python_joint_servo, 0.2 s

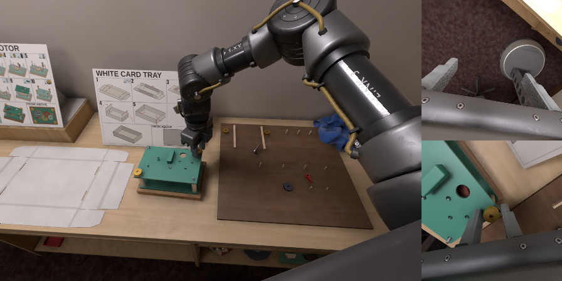R joints 105 8 -128 90 -54 15 -50, 552 -110 115, 0 0 -100, 67 -74 0, 32. L joints 4 123 4 139 -68 27 145, 295 458 312, 0 0 -100, 0 -100 0, 110. Torso joints 756. Base. Head -17 48. Camera 126 -23 650, 64 -19 -75, -29 -96 0
right.servo_j([1.832, 0.132, -2.230, 1.564, -0.944, 0.262, -0.878])
right.gripper.move(0.032)
left.servo_j([0.064, 2.148, 0.077, 2.430, -1.193, 0.470, 2.526])
left.gripper.move(0.110)
torso.move(0.756)
base.move(0.000, 0.000, 0.000)
head.move(-0.294, 0.842)

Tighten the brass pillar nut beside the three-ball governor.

right.servo_j([1.837, 0.128, -2.237, 1.562, -0.937, 0.270, -1.397])
left.servo_j([0.065, 2.149, 0.077, 2.429, -1.194, 0.471, 2.525])
head.move(-0.295, 0.842)
